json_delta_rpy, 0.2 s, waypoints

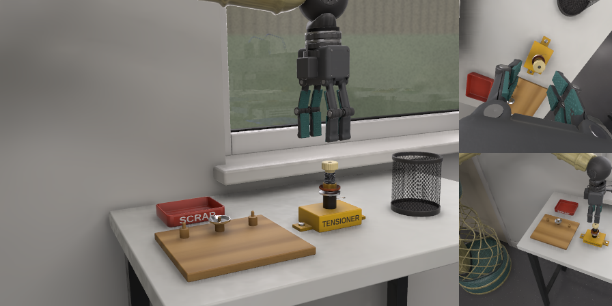R 823 -682 1109, -1 0 -100, -57 -82 1, 60. Base. Camera -2 -852 1222, 90 39 -18, 39 -92 -4

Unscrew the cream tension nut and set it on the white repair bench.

{"arm": {"position": {"x": 4.5, "y": -8.4, "z": -19.2}, "rotation": {"roll": -0.5, "pitch": -0.3, "yaw": 0.1}, "grip": 0.46}, "base": {"forward": 0.3, "left": 0.0, "turn_left": 0.0}}
